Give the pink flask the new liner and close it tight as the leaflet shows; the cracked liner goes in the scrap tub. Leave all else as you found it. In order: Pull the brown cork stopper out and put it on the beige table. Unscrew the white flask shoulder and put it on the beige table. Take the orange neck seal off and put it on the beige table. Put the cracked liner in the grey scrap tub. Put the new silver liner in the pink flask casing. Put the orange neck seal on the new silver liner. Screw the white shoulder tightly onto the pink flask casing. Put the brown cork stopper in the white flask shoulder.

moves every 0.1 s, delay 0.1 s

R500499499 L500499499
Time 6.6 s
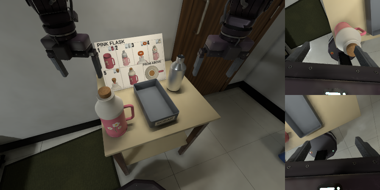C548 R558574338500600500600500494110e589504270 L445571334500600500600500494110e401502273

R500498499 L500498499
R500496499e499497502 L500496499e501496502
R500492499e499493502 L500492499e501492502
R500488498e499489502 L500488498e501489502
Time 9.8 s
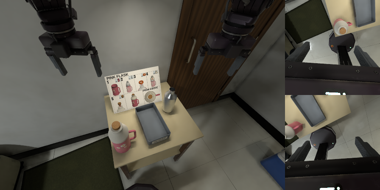C548 R558573338500600500600500493110e589503269 L445569334500600500600500494110e401501272

R500479498e498480503 L500479498e502480503
R500478498e498480502 L500479499e502479503
R500479498e498480503 L500479499e502479503
R500479499e498480503 L500478498e502479502
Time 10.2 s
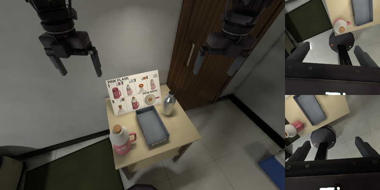C548 R558573338500600500600500493110e589505269 L445569334500600500600500494110e401502272

R500480499e498480503 L500480498e502480503
R500482498e499481503 L500483499e501481503
R500486498e500483503 L500486499e500483504
R500490499e499488503 L500489498e500488503
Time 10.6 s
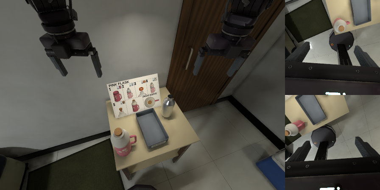C548 R558574338500600500600500494110e589504269 L445571334500600500600500494110e401502273

R500493499e498494503 L500493498e502493503
hold
hold
hold
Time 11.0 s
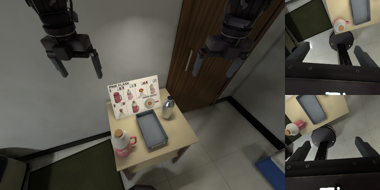C548 R558574338500600500600500493110e589504269 L445571334500600500600500494110e401502273

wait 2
L501500499500501500500
L503502499500502500500
L505504500500503500500
L506506500500505500500
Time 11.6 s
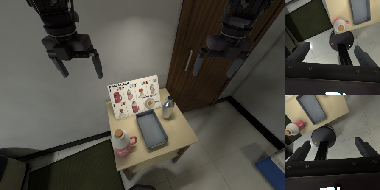C548 R558574338500600500600500493110e589504270 L446572334500600500600500492110e401502274

L508508500499507500500e503505512
L510510500499508500500e504507516
L512512500499510500500e505508516
L514515500499511499500e505509517
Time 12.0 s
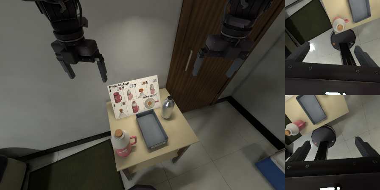C548 R558575338500600500600500493110e589504270 L450576335500600498598500481110e402505279

L517517499498512499500e506510518
L519518499498514499500e506512520
L521519498499515498500e506514520
L523520497499515497500e505515520
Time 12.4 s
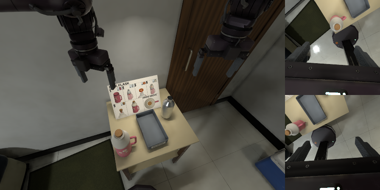C548 R558574338500600500600500493110e589504269 L457583335500600496593498464110e404508284

L525522496498516496500e506518522
L527524495498517495500e507521523
L529524493498518494500e507523522
L531524490498519493500e507525522
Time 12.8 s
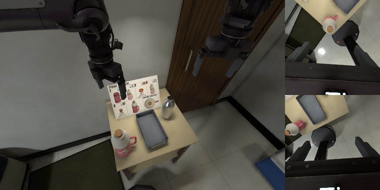C548 R558575338500600500600500493110e589504269 L469595333505600492579491439110e406519295

L532524488498519492500e507528521
L534524487499519491500e507531520
L535523485499519489500e507534519
L536521483499518488500e506536517
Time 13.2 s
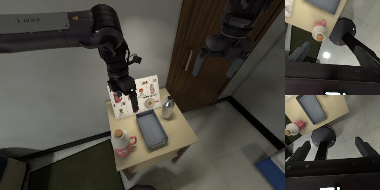C549 R558574338500600500600500493110e589504269 L484606328514598486555481419110e409532304

L537520482499517487500e508539516
L538518480499517486500e506539513
L538515480500516484500e505542510
L538512480500514483500e505543507
